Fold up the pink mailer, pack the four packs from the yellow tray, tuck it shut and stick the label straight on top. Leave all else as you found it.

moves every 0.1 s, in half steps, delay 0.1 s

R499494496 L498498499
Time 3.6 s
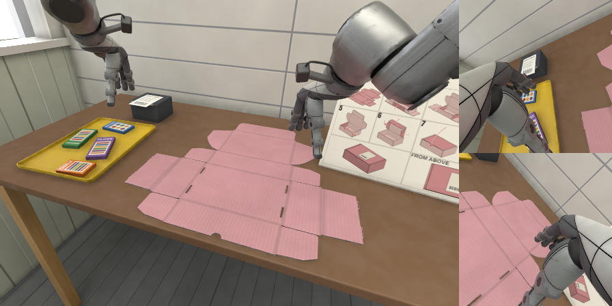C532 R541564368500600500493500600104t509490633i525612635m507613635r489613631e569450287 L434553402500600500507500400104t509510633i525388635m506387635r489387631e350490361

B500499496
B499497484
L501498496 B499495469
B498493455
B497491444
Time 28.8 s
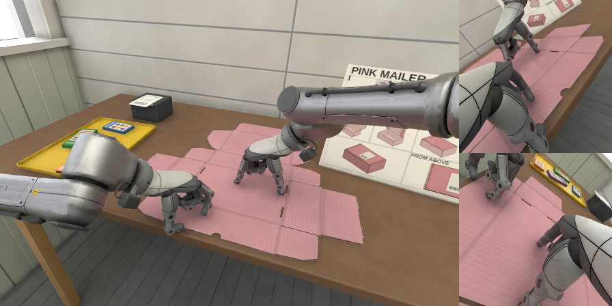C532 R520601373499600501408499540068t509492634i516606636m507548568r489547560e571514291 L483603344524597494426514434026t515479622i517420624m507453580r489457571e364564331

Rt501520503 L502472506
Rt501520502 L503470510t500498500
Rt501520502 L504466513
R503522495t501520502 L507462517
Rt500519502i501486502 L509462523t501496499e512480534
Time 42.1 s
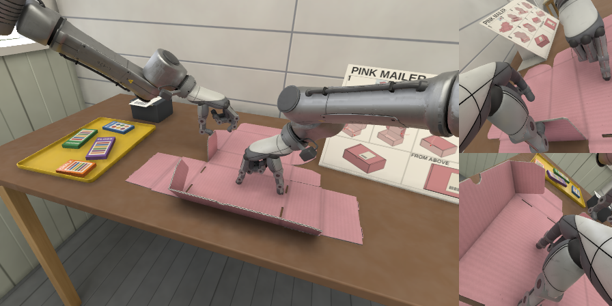C532 R520601373499600501408499540064t509494634i516601637m507548568r489546561e572514291 L495585413520598501402520494025t515478623i517420624m507453580r489457571e391503380

Rt500513502 L512514492501526516500
Rt500513502 L510514493502528520500
Rt500513502 L509512493503526524500
Rt500513502 L505512495505524526500
Rt500513502 L503514497505522526500
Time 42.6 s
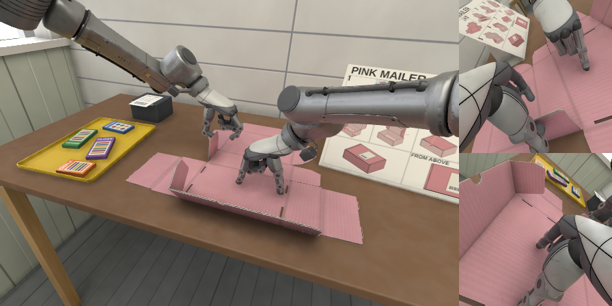C532 R520601373499600501408499540064t509494634i516601637m507548568r489546561e572514291 L497589412503600500402503518026t515479622i517420624m507453580r489457571e405500379

Rt500513502 L501514498505520526500
Rt500513502 L501510498504516522500i500504500
Rt500513502 L498504499503508512500i500505500
Rt500513502 L494498502i501505500
Rt500513502 L492498502i501505500
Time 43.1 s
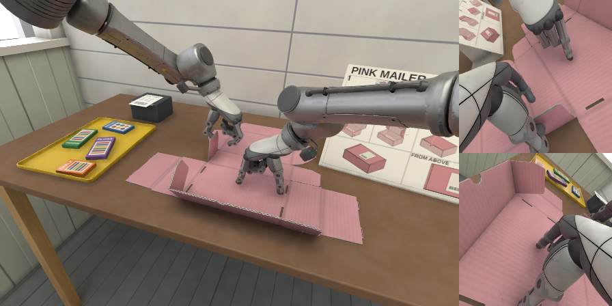C532 R520601373500600501408499540064t509495634i516602637m507548568r489546561e572513291 L496592411487599505406486531024t515479623i517424624m507453580r489457571e418499376

Rt500513502 L494500502i501505500
Rt500513502 L495500504i500505500
Rt500513502 L494498502i500505500
Rt500513502i501493501 L494498502i500505500
Rt500513502 L494498502i501505500
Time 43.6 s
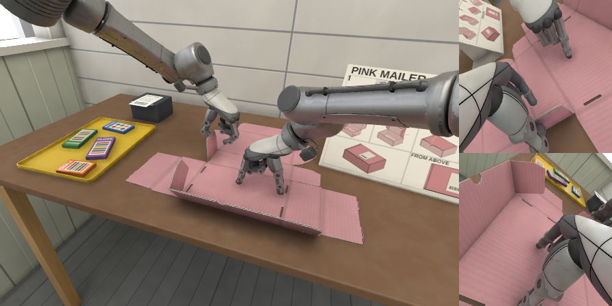C532 R520601373500600501408499540064t509495634i516602637m507548568r489546561e572513291 L494591412487599505406486531021t515479623i518431624m507453580r489457571e417498377

Rt500513502 L494500502i501505500
Rt500513502 L495498504i500505500
Rt500514502 L492498502i500505500
Rt500514502 L494498502i500505500
Rt500514502 L494500502i501506500
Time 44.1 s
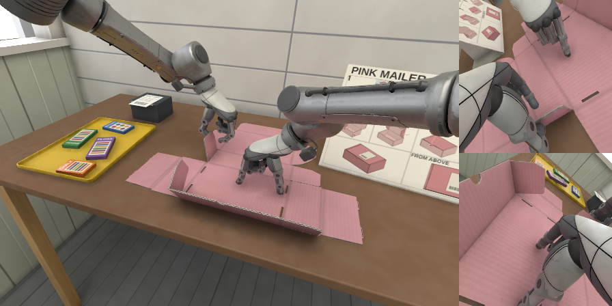C532 R520601373499600501408499540064t509494634i516601637m507548568r489546561e572513291 L493591413487599505406486531017t515479623i519438624m507453580r489457571e415498377

Rt500514502 L496500501i501506500
Rt500514502 L498500501t500496499i500503498
Rt500514502 Lt501488497i502508494m500500498r500500498
Rt500514502 Lt502479494i503514489m500500496r500500497
Rt500514502 Lt502476493i504518488r500500497
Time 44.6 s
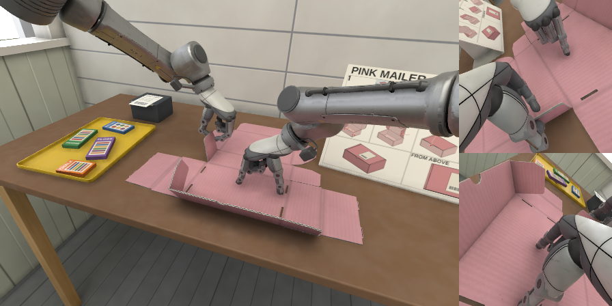C532 R520601373499600501408499540064t509494634i516601637m507548568r489546561e572514291 L492591413487599505406486531010t515475622i520445622m507453579r489457571e415498378

Rt500514502 Lt500483495i502511492m500500497r500500497
Rt500514502 Lt501482495i503515492m500500497r500500497
Rt500514502 Lt501481494i503516491m500500497r500500497
Rt500514502 Lt502479493i504518489m500500497r500499497
Rt500513502 L498502501t502477492m500500497r500499497
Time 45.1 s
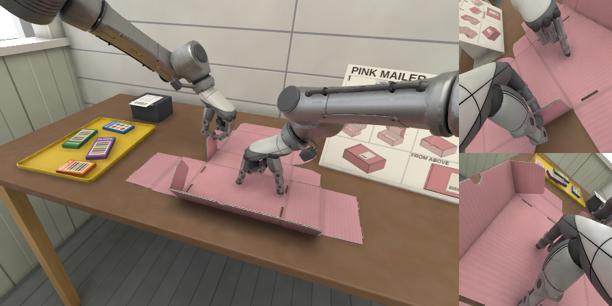C532 R520601373499600501408499540064t509494634i516601637m507548568r489546561e572514291 L492591413487599504406486531000t517467621i521452619m507453573r489457565e415498378

Rt500513502 L496498495502498499500t502477491i504517487m500500497r500499497
Rt500513502 L491490482506496498500t502477491m500500497r500499497
Rt500514502 L487484470508496498500t502477491i504518486m500499497
Rt500514502 L488484464508494498500t502477491r500499499
Rt500514502 L487486462508492498500t502478491m500499499r500498499
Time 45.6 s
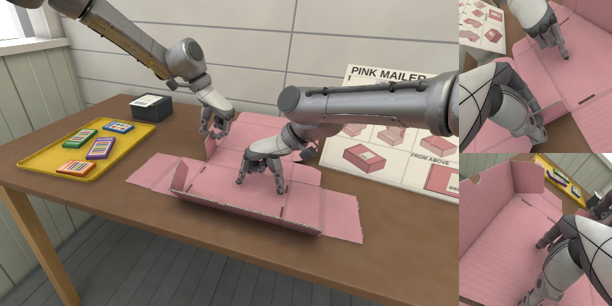C532 R520601373499600501408499540064t509494634i517601637m507548568r489546561e572513291 L491588410489599509405487528000t517466622i521452621m507452569r489455561e410491380

Rt500514502 L489488462506492498500t502478490i505519484
Rt500514502 L488490460504492499500t502478491
Rt500514502 L490494459503492497500t502478491
Rt500514502 L488498460503492497500t502479491
Rt500514502 L488504458503492497500t502479490
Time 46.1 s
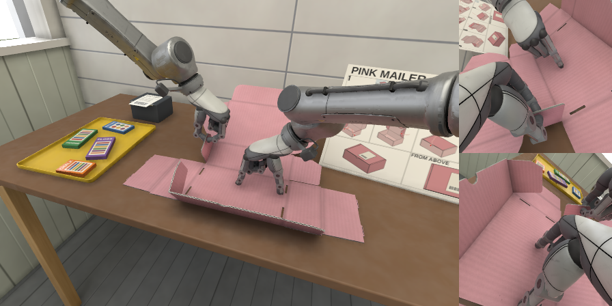C532 R520601373499600501408499539064t509494634i518601637m507548568r489546561e572514291 L488586400491599514403489520000t517465622i521452621m507452568r489453560e404481382

Rt500514502 L488508460499490496500t502479490
Rt500514502 L490514463495490495500t502479491
Rt500514502 L490518465490490495500t501479491
Rt500514502 L490522465486490494500t501479492
Rt500514502 L491524469483490492500t501479492
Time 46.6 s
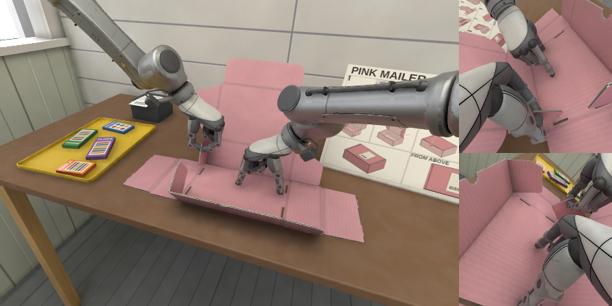C532 R520601373499600501408499539064t509494634i518601637m507548568r489546561e572514291 L486588391495599511401494511000t517465621i521452621m507452568r489453560e401479383

Rt500514502 L492528471483490492500t501479492
Rt500514502 L493524477486494494500t501479492
Rt500514502 Lt501479492i505519483
Rt500514502 Lt501479492
Rt500514502 Lt501479492
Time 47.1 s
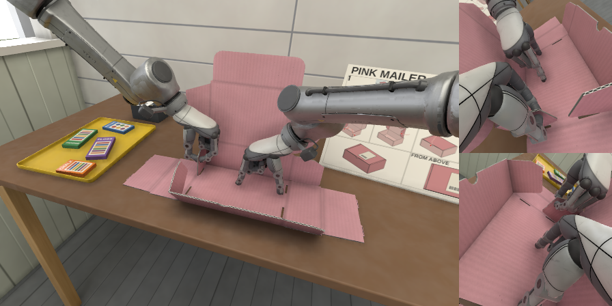C532 R520601373499600501408499539064t509494634i518601637m507548568r489546561e572514291 L485592386501600501400500506000t517465621i521452621m507452568r489453560e393488383

Rt500514502 Lt501479492
Rt500514502 L501506496500504506500t501479492
Rt500514502 L505506495501512516500t501479492
Rt500514502 L507508494501518525500t501479492
Rt500514502 L509508493501520527500t501479492
Rt500514502 L507514496502516522500t501479492
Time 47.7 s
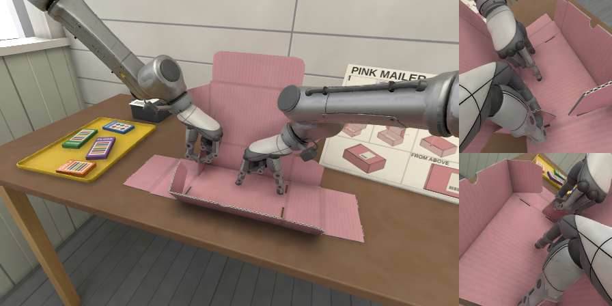C532 R520601373499600501408499539064t509494634i518600637m507548568r489546561e572514291 L485593385491600502401491514000t517465621i521452621m507452568r489453560e402484382

Rt500514502 L506526498t501479492
Rt500514502 L502536501t501478492
Rt500513502 L503540503t501478492
Rt500513502 L501544504499502498500t502476492i503515490
Rt500513502 L499550504498502494500t503475492i503513493
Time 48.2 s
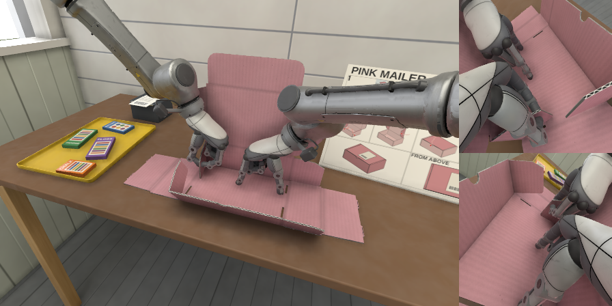C532 R520601373499600502408499539064t509494634i517600637m507548568r489546561e571514291 L486597385482598504404481520000t517469621i522455616m507452568r489453560e411484380

Rt500513502 L495552504495502491500t503473492i502511497
Rt500513502 L494552502496502487500t503473492
Rt500513502 L496546499496500485500t503473492i503512493
Rt500513502 L498544499496500485500t503474493i503513491
Rt500513502 L498538499496502487500t502474492i503513490
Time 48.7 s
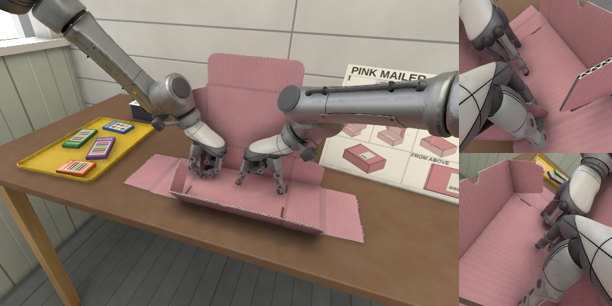C532 R520601373499600501408499539064t509494634i517600637m507548568r489546561e571514291 L487604385491600502403490521000t516470621i522456618m507452568r489453560e404496380

Rt500513502 Lt503473493
Rt500513502 L498536499t503474494
Rt500513502 Lt502474494
Rt500513502 Lt502474494
R503514495t500512502i499496501m500500501 Lt502474494
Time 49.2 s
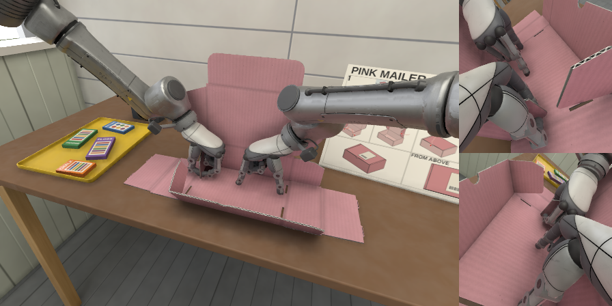C532 R520601373499600502408499539064t509494634i517600637m507548568r489546561e571514291 L487604385495600501402495521001t516470620i522455617m507452568r489453560e400500380

R503498497t500505501i500503499m500499505r500499504 Lt502474494
R507480494499506502500t501502500i500507498m500499512r500497511 Lt502474494
R515462485497512503500t500501499i500505498 Lt502474494
R527462478495522504500t501504499i500501498 Lt502474494
R540478472491538505500t502508499i500498498 Lt502474494
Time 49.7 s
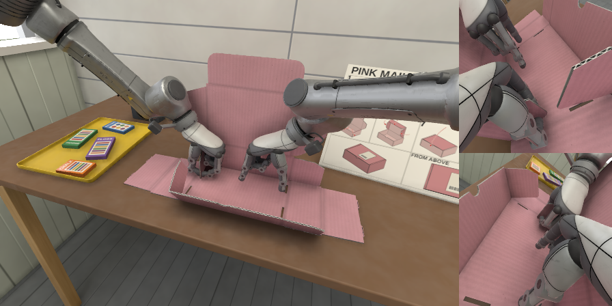C532 R521596371498600500410498543059t510499634i517601637m507547578r489543570e574511288 L487604385495600501402495521001t516470620i522455617m507452568r489453560e400499380

R549492467488550508500t502510497e535474448 Lt502474494
R553494468488554508500t502510494i499496499 Lt502474494
R551494469490554507500t503510491i500493497 Lt502474494
R551496467490554507500t503510491i500490493 Lt502474494
R551496467488554508500t501504495i500490490 Lt502474494
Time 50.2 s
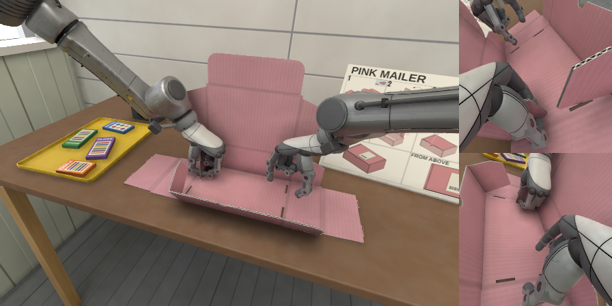C532 R535592361490599492441501581038t514516626i516592634m507547580r489543571e584504274 L487604385495600501402495521001t516470620i522455617m507452568r489453560e400499380

R551496469488554508500t500501497i500491491 Lt502474494
R552494479486552508500t500500499i500496495 Lt502474494
R555490495484552511500i500496498 Lt502474494
R555488511483550513500 Lt502474494
R557486523480548516500t500502500 Lt502474494
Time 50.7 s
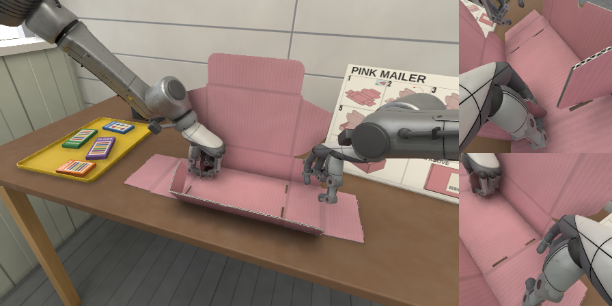C532 R549589355476596487487510599029t514519622i516581624m507547580r489543571e588505259 L487604385495600501402495521001t516470620i522455617m507452568r489453560e400499380

R554484535482546518500t500503501i501495499 Lt502474494
R549488542484540515500t500513499i502487496m500500497r500501497 Lt502474494
R539494549488526510500t500501500i500501500m500500501r500501500 Lt502474494
R524500555495512504500r500500501 Lt502474494
R505506555m500500502 Lt502474494
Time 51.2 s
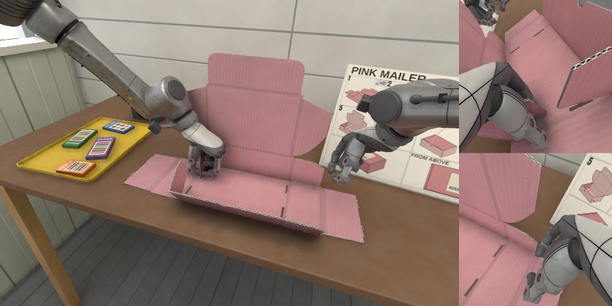C532 R561586365458590485519524595020t516525622i517575622m507547579r489544570e586504265 L487604385495600501402495521001t516470620i522455617m507452568r489453560e400499380

R485514550 Lt502474494
R471518531503498497500 Lt502474494
R465520500510496499500e498514494 Lt502474494
R465518471516492499500 Lt502474494
R472514452525488499500 Lt502474494
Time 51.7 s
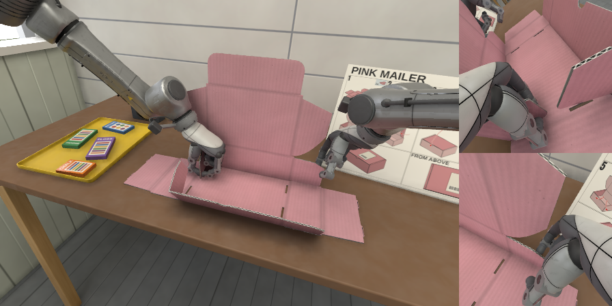C532 R556589372459590489517520596026t515521622i517580623m507547580r489543572e583508272 L487604385495600501402495521001t516470620i522455617m507452568r489453560e400499380

R468516447534484494500 Lt502474494
R459516451540478488500 Lt502474494
R450516462541476482500 Lt502474494
R446516478542476480500 Lt502474494
R443516496543476477500i500498500 Lt502474494
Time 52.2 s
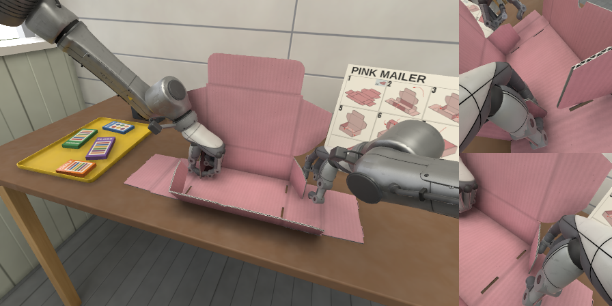C532 R545593361470595513499486599027t515521622i516581623m507547580r489543572e584519252 L487604385495600501402495521001t516470620i522455617m507452568r489453560e400499380

R441514511545478477500 Lt502474494
R439514526542484480500 Lt502474494
R443512539534490482500i500499500 Lt502474494
R459508551525498485500 Lt502474494
R471506558516506491500 Lt502474494
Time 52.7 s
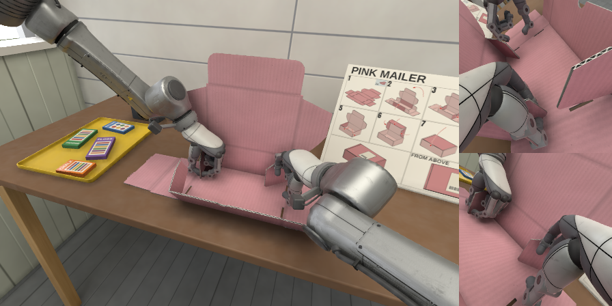C532 R532595368484589543480455587025t515521622i517579623m507547580r489543572e569545242 L487604385495600501402495521001t516470620i522455617m507452568r489453560e400500380

R485490535509508495500i500501500 Lt502474494
R501464489 Lt502474494
R509450460i500502500 Lt502474494
R511454459 Lt502474494
R507468473 Lt502474494
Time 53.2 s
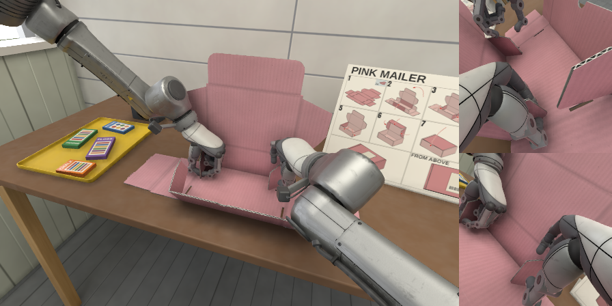C532 R530587369489587549481450585026t515521622i517580623m507547580r489543572e563551241 L487604385495600501402495521001t516470620i522455617m507452568r489453560e400499380

R502488491500500500500 Lt502474494
Lt502474494
Lt502474494
R501502502 Lt502474494
Lt502474494
Lt502474494
R502504501 Lt502474494
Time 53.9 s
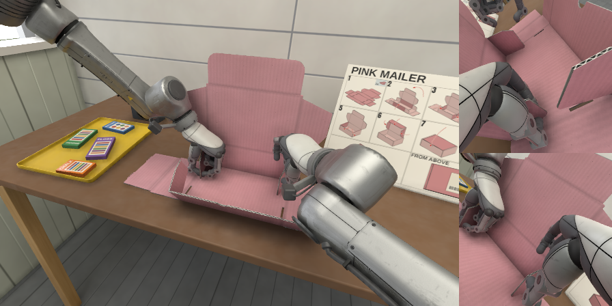C532 R531584366489587549481450585027t515521622i517580623m507547580r489543572e565549237 L487604385495600501402495521001t516470620i522455617m507452568r489453560e400500380

Lt502474494
R503502503 Lt502474494
Lt502474494
Lt502474494
R499500498t500498500i500502500 Lt502474494
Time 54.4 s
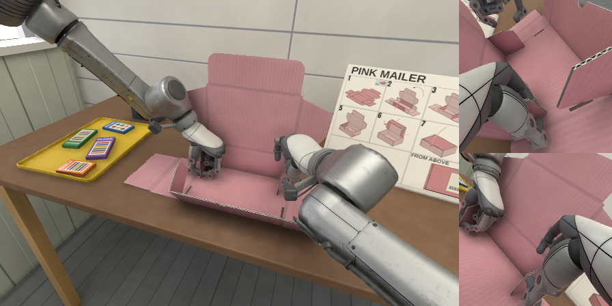C532 R531584366489587549481450585027t515521622i517581623m507547580r489543572e565549237 L487604385495600501402495521001t516470620i522455617m507452568r489453560e400500380

R500490477500496500500t499495503i499505503 Lt502474494
R503480451498494501500t498492505i499508506 Lt502474494
R503470430498490499500t497489509i500507508 Lt502474494
R502464420498488499500i501505507 Lt502474494
R503464416498488501500t498494505i500505505 Lt502474494
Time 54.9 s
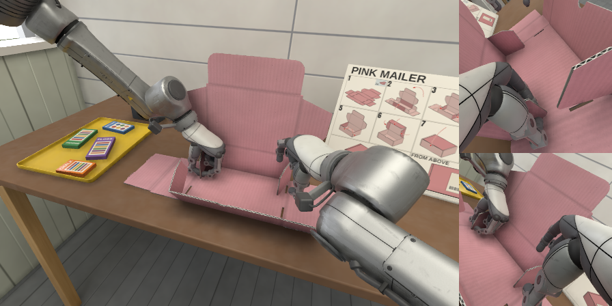C532 R531580356488587548477451584039t513513628i516589630m507547580r489543572e570542229 L487604385495600501402495521001t516470620i522455617m507452568r489453560e400499380

R503464416496488501500t500498501 Lt502474494
R503466416496488501500 Lt502474494
R502478418496488501500t500501500 Lt502474494
R495518433498490501500 Lt502474494
R493560454 Lt502474494
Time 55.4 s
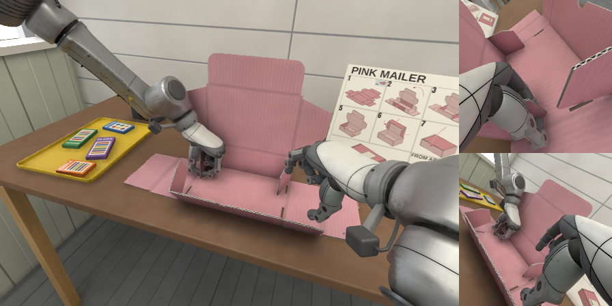C532 R532571331483588544467453582046t512508633i516594635m507547580r489543572e578523210 L487604385495600501402495521001t516470620i522455617m507452568r489453560e400500380

R499574484502498501500 Lt502474494
R509568508505500503500 Lt502474494
R514560527507500504500 Lt502474493
R519554538509500504500 Lt502474493
R520550542509500504500 Lt502474494
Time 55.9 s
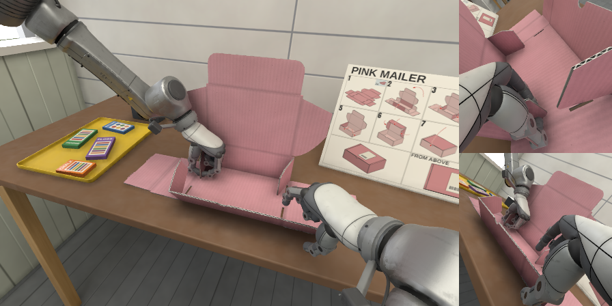C532 R533588330480585548467448579046t512509633i516594635m507547580r489543572e571533206 L487604385495600501402495521001t516470620i522455617m507452568r489453560e400500380

R520544542507496504500 Lt502474494
R518514547505476503500 Lt502474494
R514484550502456501500 Lt502474494
R510468549504448499500t500499500e574406628 Lt502474493
R500462544506446498500e549424621 Lt502474494
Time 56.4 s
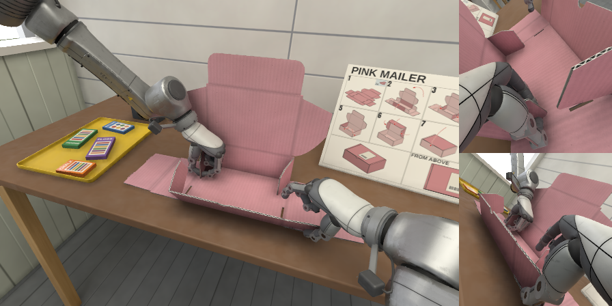C532 R537592342467581548453442566046t512509633i516594635m507547580r489543572e578530225 L487604385495600501402495521001t516470620i522455617m507452568r489453560e400500380

R482462538505446496500e529444615 Lt502474494
R465466537503448497500e512460609 Lt502474494
R451474533498452499500t500502500e501468606 Lt502474494
R444482531488458501500 Lt502474494
R440494530476466505500t500503500 Lt502474494
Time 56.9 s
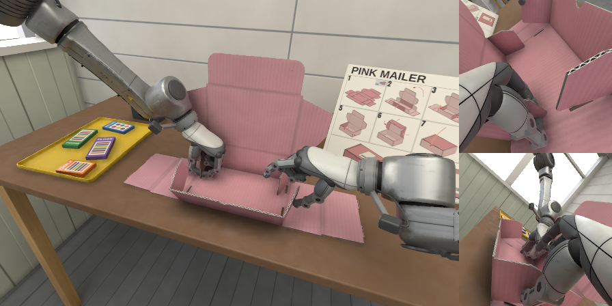C532 R528584351450581531428441536048t511506633i516594635m507547580r489543572e584517254 L487604385495600501402495521001t516470620i522455617m507452568r489453560e400499380

R437506526469474507500 Lt502474494
R439518520464482504500t500503500 Lt502474494
R443528510463488502500 Lt502474494
R449538496471494500500t500503500 Lt502474494
R459534489479496498500 Lt502474494
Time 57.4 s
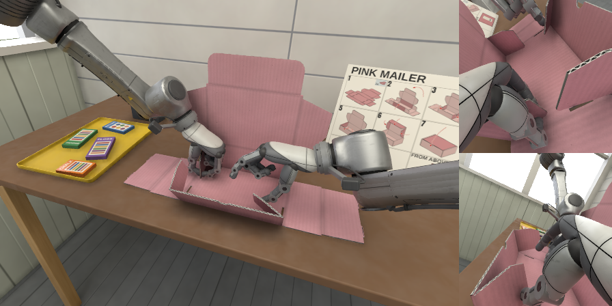C532 R512588354443582496423448538046t512508633i516594635m507547580r489543572e578515279 L487604385495600501402495521001t516470620i522455617m507452568r489453560e400499380

R489494505491500496500 Lt502474494
R520450526500502494500 Lt502474493
R527432523513510482500 Lt502474493
R521432508524516468500t500499500 Lt502474494
R516440498527518465500t500498500 Lt502474494
